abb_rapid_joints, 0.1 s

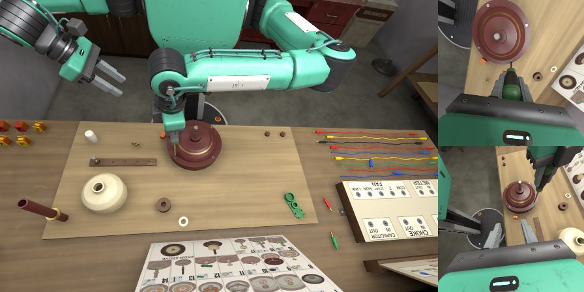R joints 79 76 -63 130 -57 70 -38, 412 -216 260, 0 67 -74, 100 1 1, 44. L joints 101 10 -91 93 101 -90 5, 532 -64 208, 0 0 -100, 98 21 0, 29. Torso joints 575. Base. Camera 848 -26 694, -49 16 -86, 6 99 15
T_ROB_R: MoveAbsJ [79.2,76.0,-63.1,129.9,-56.9,69.5,-37.6], vmax, fine, tool0;
T_ROB_R: g_MoveTo 44.3;
T_ROB_L: MoveAbsJ [101.4,10.4,-91.3,92.9,100.8,-89.8,4.6], vmax, fine, tool0;
T_ROB_L: g_MoveTo 28.8;
Set_torso [575.0];
Set_base [0.0,0.0,0.0];

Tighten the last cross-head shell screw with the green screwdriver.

T_ROB_R: MoveAbsJ [79.1,76.0,-63.2,129.9,-57.0,69.4,-37.7], vmax, fine, tool0;
T_ROB_L: MoveAbsJ [99.8,10.7,-89.8,93.6,99.2,-91.0,-22.2], vmax, fine, tool0;
T_ROB_L: g_MoveTo 0.1;
Set_torso [576.0];
